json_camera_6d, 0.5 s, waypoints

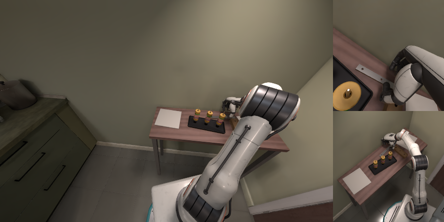R 470 19 891, -8 73 68, 2 -68 73, 27, tips 23 33 154, 23 101 156, 9 61 105, -14 57 94, -31 55 85. Base. Camera 683, 0 -73 -69
{"arm": {"position": [0.470, 0.019, 0.891], "rotation": [-0.996, -0.076, -0.041, 0.022, -0.679, 0.734], "gripper": 0.027, "thumb": [0.023, 0.033, 0.154], "index": [0.023, 0.101, 0.156], "middle": [0.009, 0.061, 0.105], "ring": [-0.014, 0.057, 0.094], "little": [-0.031, 0.055, 0.085]}, "base": [0.000, 0.000, 0.000]}

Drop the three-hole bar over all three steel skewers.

{"arm": {"position": [0.475, 0.041, 0.916], "rotation": [-0.997, -0.069, -0.036, 0.020, -0.684, 0.729], "gripper": 0.027, "thumb": [0.023, 0.033, 0.155], "index": [0.023, 0.101, 0.156], "middle": [0.009, 0.061, 0.105], "ring": [-0.014, 0.057, 0.094], "little": [-0.030, 0.055, 0.085]}, "base": [0.000, 0.000, 0.000]}
